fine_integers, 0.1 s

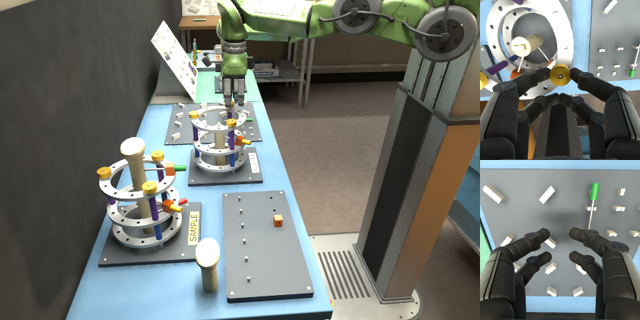R 470 -333 74, 0 0 -100, -3 100 0, 24, tips 18 -20 147, 18 20 146, -18 21 146, -18 -20 146. L 469 -59 172, 1 0 -100, -11 -99 0, 21, tips 19 18 146, 18 -19 146, -18 -6 141, -18 5 142. Base. Camera 524 857 564, -6 -84 -54, -100 8 0
46961,-33295,7447,-518,31389,-73,2432,1833,-2044,14666,1842,1988,14634,-1842,2058,14630,-1842,-2025,14634,46893,-5884,17178,31364,-1723,129,2064,1905,1808,14642,1842,-1856,14640,-1842,-561,14148,-1842,451,14162,0,0,0

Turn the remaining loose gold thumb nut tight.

46908,-33288,7474,-521,31396,-76,2480,1833,-2075,14679,1842,2021,14644,-1842,2091,14639,-1842,-2055,14643,47036,-5186,17197,30534,-7695,79,478,1805,-892,13242,1842,1944,12540,-1842,1639,12848,-1842,-1749,12762,4,5,-2
